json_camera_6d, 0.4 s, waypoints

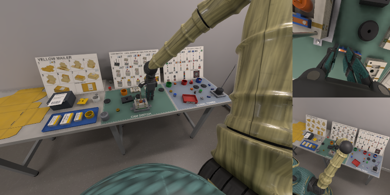R 25 -6 748, -1 75 66, -21 -65 74, 23. Base. Camera 517, 0 -75 -66
{"arm": {"position": [0.025, -0.006, 0.748], "rotation": [-0.978, 0.131, -0.160, -0.206, -0.645, 0.736], "gripper": 0.023}, "base": [0.000, 0.000, 0.000]}

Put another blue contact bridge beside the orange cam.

{"arm": {"position": [0.014, -0.090, 0.661], "rotation": [-0.853, 0.342, -0.395, -0.522, -0.564, 0.639], "gripper": 0.014}, "base": [0.000, 0.000, 0.000]}
